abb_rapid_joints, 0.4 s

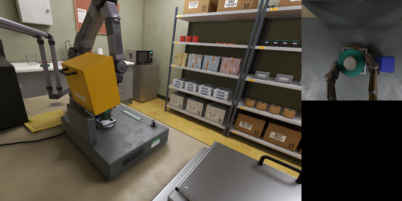R joints 39 40 130 96 -27 158, 216 -295 150, -20 -42 -88, -90 43 0, 47. Camera 383 -883 436, 4 93 -36, 100 -2 6
MoveAbsJ [39.4,39.8,130.0,96.1,-27.2,157.6], vmax, fine, tool0;
g_MoveTo 46.8;

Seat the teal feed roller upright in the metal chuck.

MoveAbsJ [39.5,43.8,129.6,89.0,-27.0,165.5], vmax, fine, tool0;
g_MoveTo 29.8;
